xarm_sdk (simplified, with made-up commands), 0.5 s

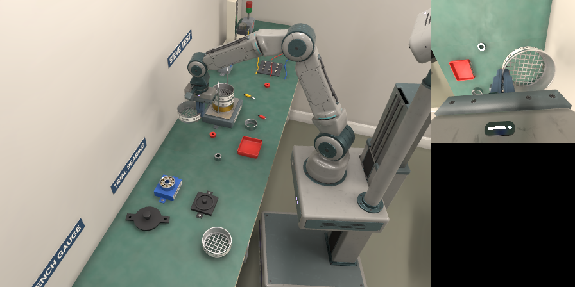R 552 -155 1009, 1 0 -100, 96 -27 1, 2. Base. Camera 430 909 1927, 4 -70 -71, -100 -5 -1
arm.set_servo_cartesian([552.1, -154.5, 1008.9, 179.7, -0.4, 74.2])
arm.set_gripper_position(17)
base.move(0.0, 0.0, 0.0)

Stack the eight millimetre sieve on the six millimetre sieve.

arm.set_servo_cartesian([487.3, -271.9, 1089.0, 179.5, 0.1, 74.2])
arm.set_gripper_position(0)
base.move(0.2, 0.0, 0.0)
